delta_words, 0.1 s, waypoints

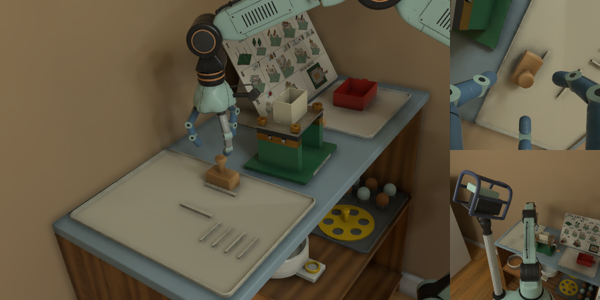R -66 588 1018, 1 100 1, -62 1 -78, 79, tips 0 -48 147, 41 24 147, -41 24 147. Base. Camera 713, -5 52 86, 100 9 0

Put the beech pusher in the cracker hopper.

R left 1 down 6 tipaway 0 close 33t500517500i487492500m514492500 B500500500
